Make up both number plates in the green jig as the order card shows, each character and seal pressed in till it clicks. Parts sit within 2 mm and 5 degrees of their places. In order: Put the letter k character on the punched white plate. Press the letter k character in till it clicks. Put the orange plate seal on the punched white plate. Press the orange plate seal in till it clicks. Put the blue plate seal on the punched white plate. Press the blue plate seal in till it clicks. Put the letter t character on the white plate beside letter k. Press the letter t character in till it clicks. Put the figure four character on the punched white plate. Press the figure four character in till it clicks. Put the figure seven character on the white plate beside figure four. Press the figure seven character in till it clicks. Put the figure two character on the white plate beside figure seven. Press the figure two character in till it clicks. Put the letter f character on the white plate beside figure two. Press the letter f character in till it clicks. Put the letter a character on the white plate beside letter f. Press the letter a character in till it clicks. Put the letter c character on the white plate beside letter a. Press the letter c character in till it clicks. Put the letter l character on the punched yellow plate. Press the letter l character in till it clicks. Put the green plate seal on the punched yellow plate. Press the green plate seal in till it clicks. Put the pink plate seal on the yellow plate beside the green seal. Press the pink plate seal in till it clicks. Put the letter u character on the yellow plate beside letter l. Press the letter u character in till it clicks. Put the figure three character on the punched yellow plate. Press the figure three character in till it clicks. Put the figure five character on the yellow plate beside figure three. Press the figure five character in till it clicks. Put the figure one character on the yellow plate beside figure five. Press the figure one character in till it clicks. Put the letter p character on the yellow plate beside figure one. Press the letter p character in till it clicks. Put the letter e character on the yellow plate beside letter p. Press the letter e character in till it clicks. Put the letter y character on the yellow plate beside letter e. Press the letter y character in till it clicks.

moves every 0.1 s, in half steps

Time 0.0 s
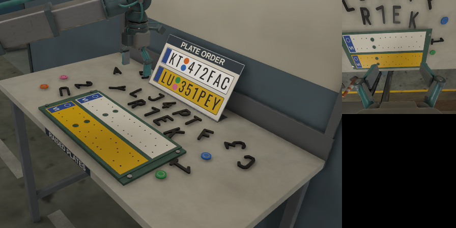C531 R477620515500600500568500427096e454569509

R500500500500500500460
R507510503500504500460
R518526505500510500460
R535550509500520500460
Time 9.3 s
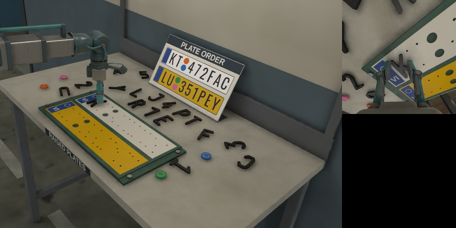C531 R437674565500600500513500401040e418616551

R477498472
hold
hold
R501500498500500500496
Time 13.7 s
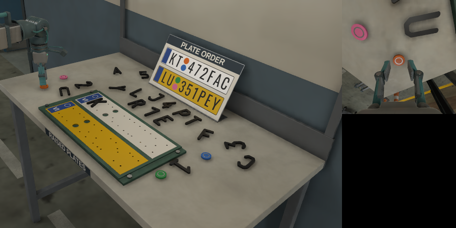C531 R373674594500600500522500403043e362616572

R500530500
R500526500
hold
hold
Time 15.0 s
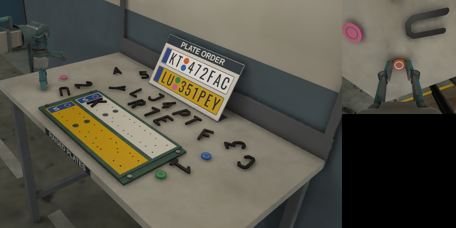C531 R373678594500600500522500403033e362619572

R500480500
R503460499
R520448488
R542452475
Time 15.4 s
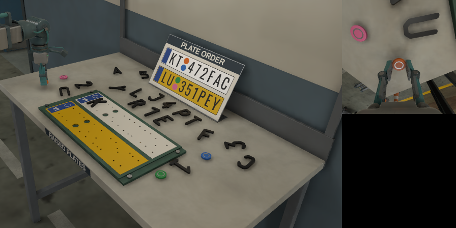C531 R375672593500600500522500403033e362615572

R576464459
R601476445
R622488436
R630494430
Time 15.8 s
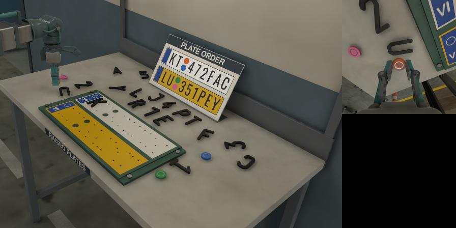C531 R392668584499600500522500403033e375611565

R633498427
R636500426
R637500424
R637500424
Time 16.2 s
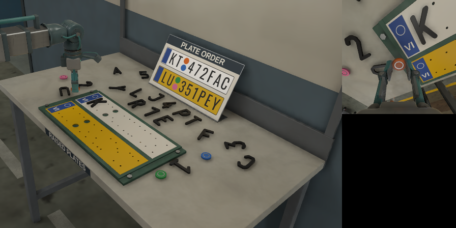C531 R412668573499600500522500403033e395611555

R637500424
R636500426
R636500426
R633502427
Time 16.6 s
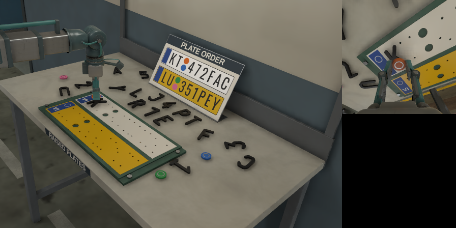C531 R435668560499600500522500403033e415611546

R620508435
R598516446
R568520464
R543516478
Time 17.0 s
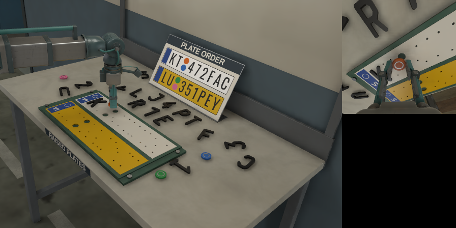C531 R453670550500600500522500403033e431613539

R521510489
hold
hold
hold
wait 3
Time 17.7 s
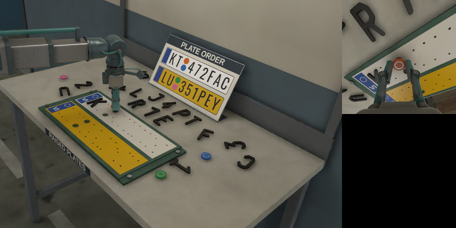C531 R456671549500600500522500403033e434614538

R500508500
R498516499
R498520499
R498518499
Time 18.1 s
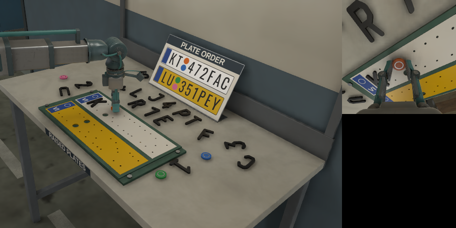C531 R456674549500600500522500403033e433616537

R500514500
R500512500
hold
R500504500
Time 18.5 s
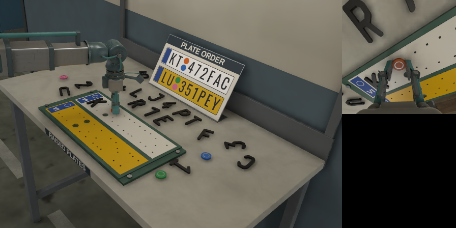C531 R456676549500600500522500403033e433617537

hold
hold
R500502500500500500510
R500502500500500500509
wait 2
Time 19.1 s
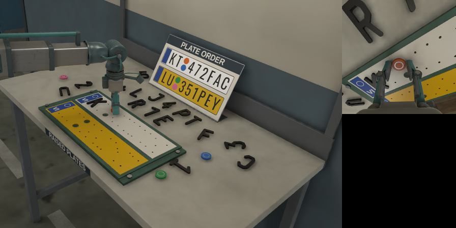C531 R456676549500600500522500403039e433618537

hold
hold
R500496500
R500488500
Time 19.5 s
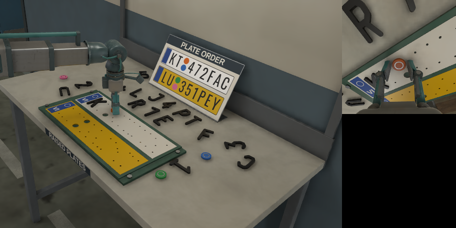C531 R456676549500600500522500403042e433617537

R500484500
hold
hold
hold
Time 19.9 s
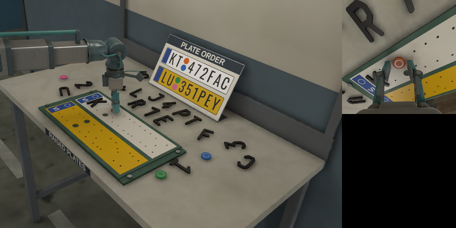C531 R456674549500600500522500403042e433616537

R500500500500500500480
hold
hold
hold
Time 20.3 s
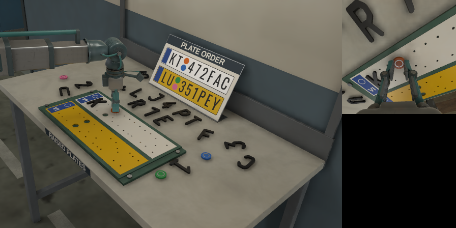C531 R456674549500600500522500403022e433616537

hold
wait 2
R500506500
R500514500
R500524500
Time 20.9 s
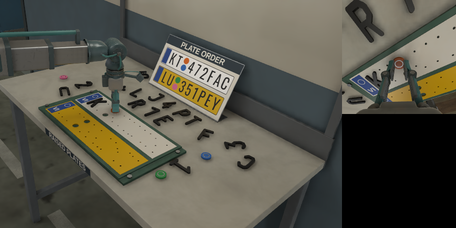C531 R456674549500600500522500403022e433616537

R500534500
R500536500
hold
hold
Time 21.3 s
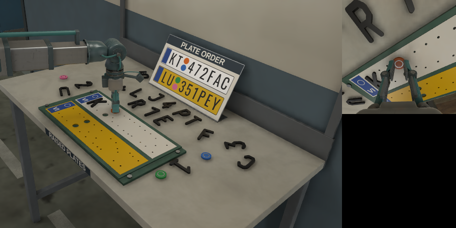C531 R456675549501600500522500403023e434617537

R499510502499500502503
R503488499
R520472486499500502503
R542460469500500500519
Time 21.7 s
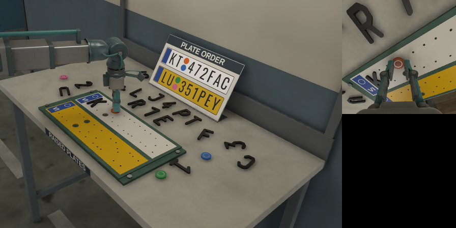C531 R457672548500600500522500403026e434615537

R575464445
R603476428
R624488413
R631494405
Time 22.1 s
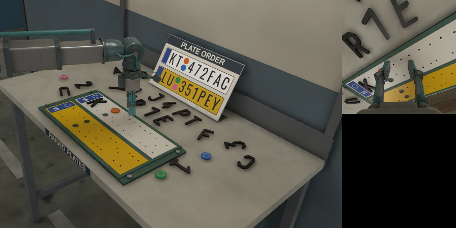C531 R474668535500600500522500403044e448611528

R637498401
R637500401
R639500402
R637500401
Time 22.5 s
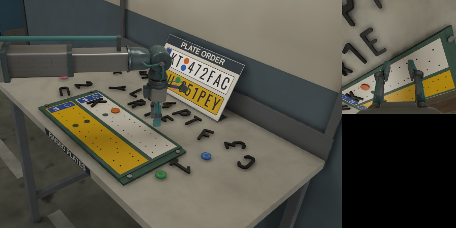C531 R498668519500600501522501403044e471611514

R637500401
R637500401
R637500401
R636500403
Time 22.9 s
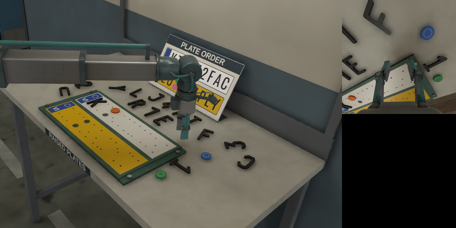C531 R521668502500600500522501403044e494611500

R621506414
R598512429
R568516451
R542512469
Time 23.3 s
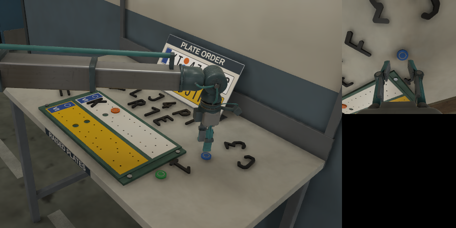C531 R537670490500600500522501403044e512612489

R521508485
hold
hold
hold
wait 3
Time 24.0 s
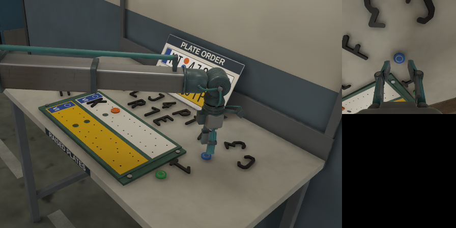C531 R539670489500600500522500403044e514613487

R500512500500498500500
R503524499
R503534499
R503536499
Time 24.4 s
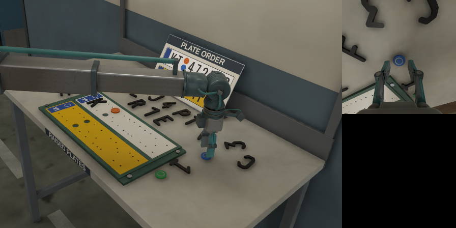C531 R539674489500600500523500403044e514616487

R500532500
R500526500
R500516500
hold
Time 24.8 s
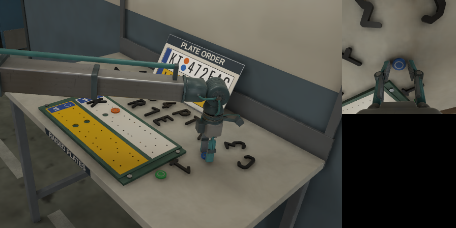C531 R539678489500600500523500403044e514620487

hold
R500500500500500500460
R500500500500500500460
R500500500500500500460
hold
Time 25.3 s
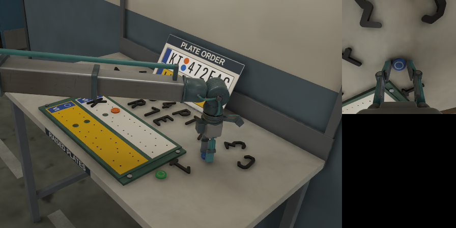C531 R539678489500600500523500403036e514620487

R500500500500500500464
hold
hold
hold
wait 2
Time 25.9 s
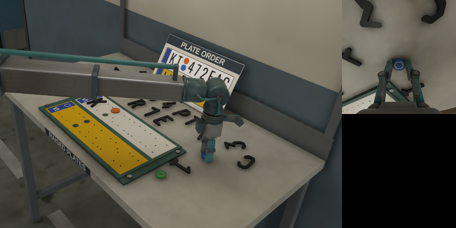C531 R539678489500600500523500403033e514620487

R500478500
R495458502
R479446511
R456452524
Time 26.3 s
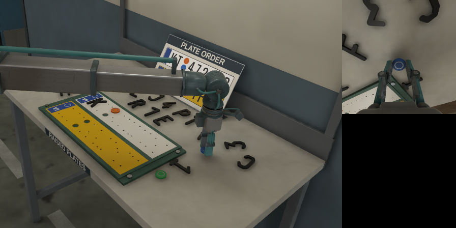C531 R537672490500600500523500403033e513615487

R426464542
R401476556
R382486566
R373496573
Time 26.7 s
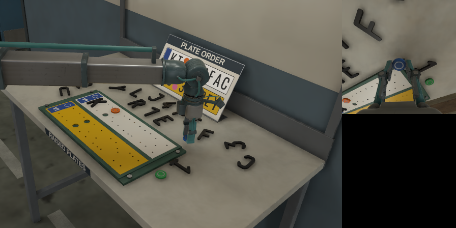C531 R521668499500600500523500403033e499611495

R369500573
R366500575
R366500575
R366500575
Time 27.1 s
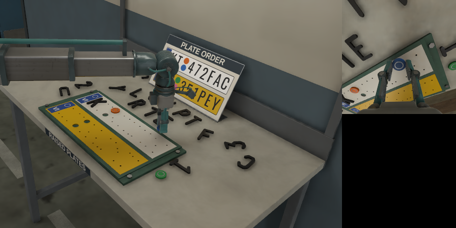C531 R498668512501600500523500403033e476611506

R368500575
R366500575
R367500573
R366502575
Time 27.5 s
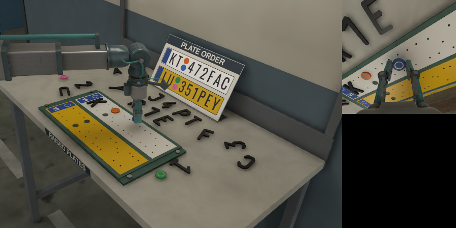C531 R476668525501600500523500403033e454611516

R368502575
R370502574
R385508565
R404516553
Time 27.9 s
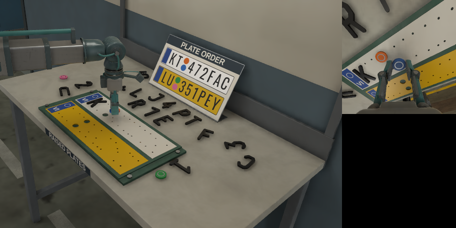C531 R454669537501600500523500403033e433611526

R434518537
R459516523
R480510512
hold
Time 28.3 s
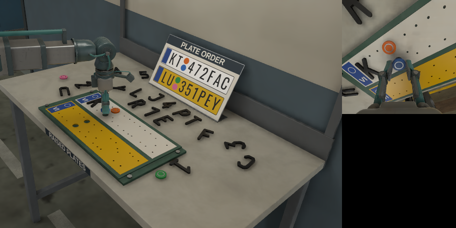C531 R447671541500600500523500403033e425614530

hold
hold
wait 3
R500508500
R500516500
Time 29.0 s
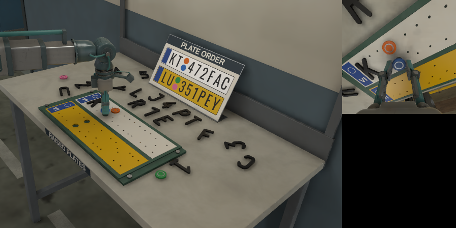C531 R447672541500600500523500403033e425614530

R500518500
R500518500
R500514500
R500512500
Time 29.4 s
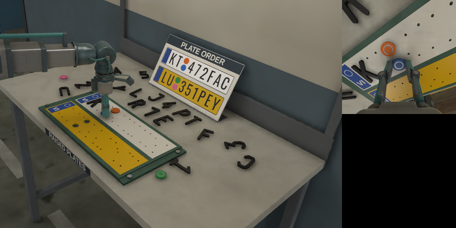C531 R447675541500600500523500403033e425617530

R500508500
hold
hold
R500502500500500500510
R500502500500500500509
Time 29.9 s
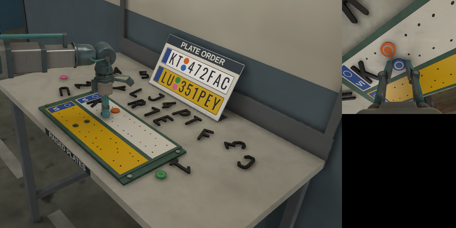C531 R447676541500600500523500403033e425617530

hold
hold
hold
R500492500
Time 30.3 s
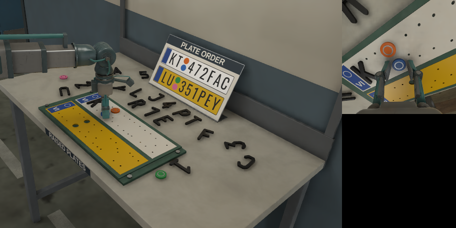C531 R447676541500600500523500403042e425617530

R500486500
R500486500
hold
hold
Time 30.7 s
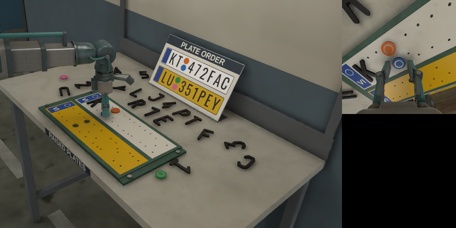C531 R447674541500600500523500403042e425616530

hold
R498500499500500500480
hold
hold
hold
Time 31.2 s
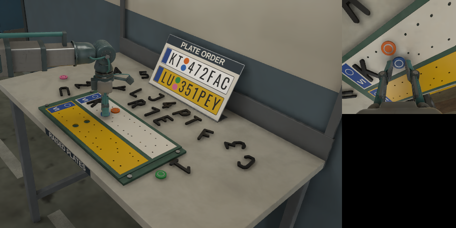C531 R447674541500600500523500403025e425616530

hold
hold
R500502500
R500508500
R500518500
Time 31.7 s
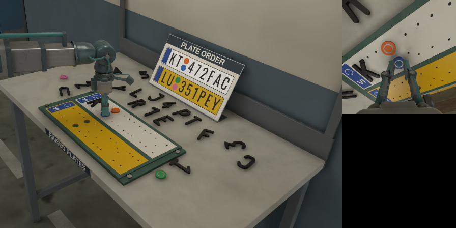C531 R447674541500600500523500403022e425616530

R500528500
R502534501
R500534500
hold
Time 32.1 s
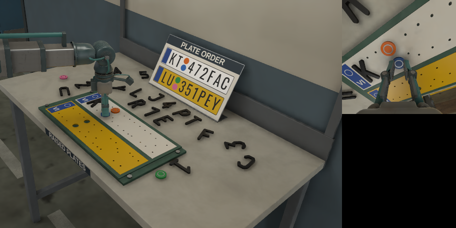C531 R447675541501600501523500403023e425617530

hold
R500510500497500501503
R504488501497502501500
R523478500499508502500
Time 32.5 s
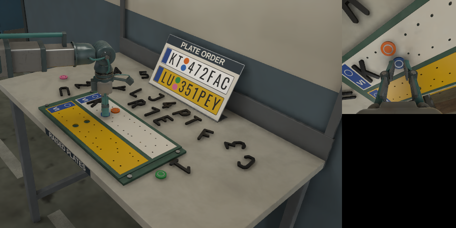C531 R447675541501600500523500403024e425616530

R551472502500518500540
R585476501500532500540
R617486502500544500540
R640494503500552500540
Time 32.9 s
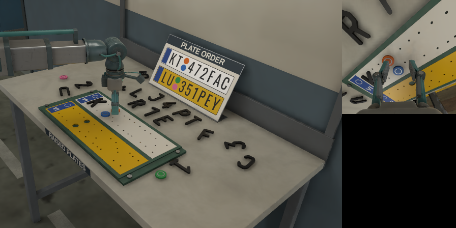C531 R459670541500600500508500400057e436613531

R651496503500556500500
R658498503500556500500
R659500504500558500500
R659500504500558500500
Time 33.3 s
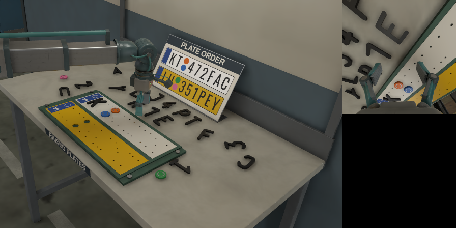C531 R486670542500600500475500403083e462613533

R658500503501558498500
R658500503501558498500
R654500502501556498500
R637506502500550500500
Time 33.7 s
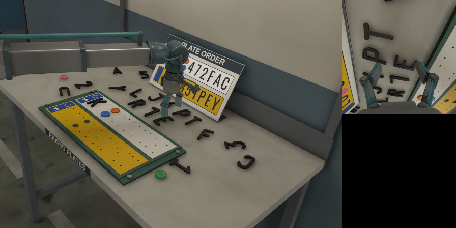C531 R512670542500600500443500418083e489613534

R613512501500542500500
R579516501500528500500
R549514502499518497500
R523508500
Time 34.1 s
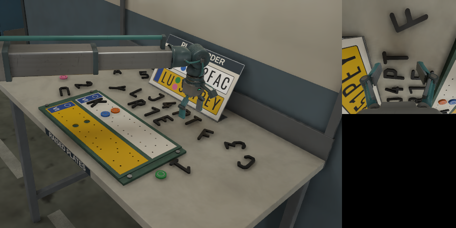C531 R528672542500600500428500431083e505615535

hold
hold
R502500501500500500500
hold
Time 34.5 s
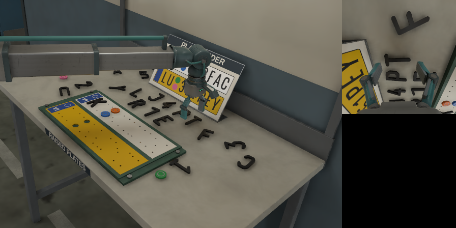C531 R530672542500600500427500432083e505615535

hold
hold
R501512503
R503524503
R502534505
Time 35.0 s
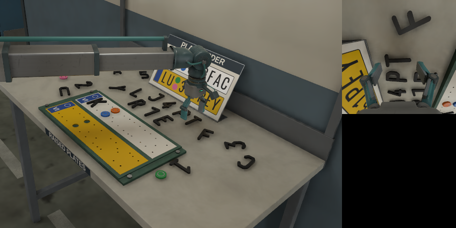C531 R530674543500600500427500432083e506616535

R503534503
R501530503
R502524501
hold
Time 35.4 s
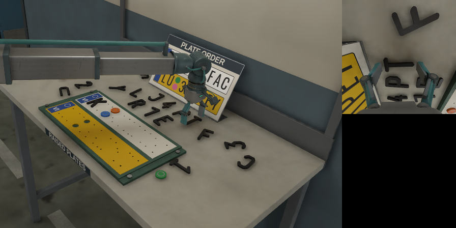C531 R530679543500600500427500432083e506621536

hold
R500502500
R500500500500500500460
R500500500500500500460
R500500500500500500460
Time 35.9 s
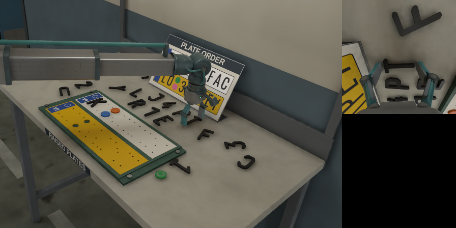C531 R530680543500600500427500432082e506622536

hold
R500500500500500500460
R500500500500500500490
R500500500500500500490
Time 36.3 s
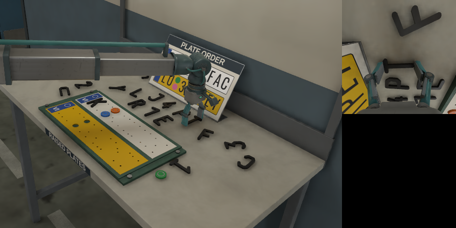C531 R530680543500600500427500432073e506622536

R500502500500500500490
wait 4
R500480500
R496460500
R475446503
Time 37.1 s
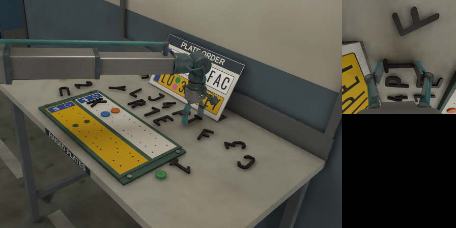C531 R530679543500600500427500432073e506619536

R446450507
R408464511
R376476514
R352486516
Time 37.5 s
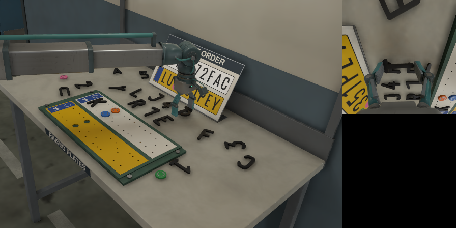C531 R517671545501600500427500432073e493613537

R339494517
R334500519
R334500519
R334500519
